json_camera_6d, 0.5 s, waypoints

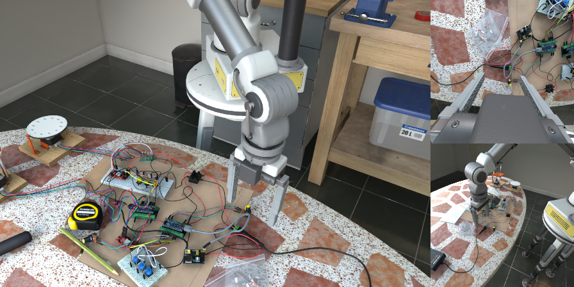R 69 121 707, -5 77 64, -81 -41 42, 80. Camera 625, 1 -79 -62
{"arm": {"position": [0.069, 0.121, 0.707], "rotation": [-0.585, 0.495, -0.643, -0.810, -0.407, 0.423], "gripper": 0.080}}

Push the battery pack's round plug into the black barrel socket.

{"arm": {"position": [0.069, 0.108, 0.697], "rotation": [-0.588, 0.494, -0.641, -0.807, -0.412, 0.423], "gripper": 0.080}}
